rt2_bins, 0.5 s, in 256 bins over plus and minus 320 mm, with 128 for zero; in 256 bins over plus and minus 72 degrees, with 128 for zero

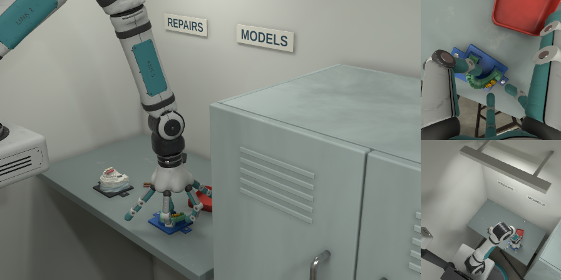R 448 -169 28, 4 -3 -100, -41 -91 1, 58, tips 0 -38 133, 113 -36 129, 21 30 138, -22 29 138, -113 -36 130. Base. Camera -333 -1017 695, 68 63 -37, 67 -74 -2

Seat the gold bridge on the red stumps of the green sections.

0 123 130 148 128 128 128 163 128 129 130 128 128 128 128 128 128 128 128 128 128 128 128 128 128 128
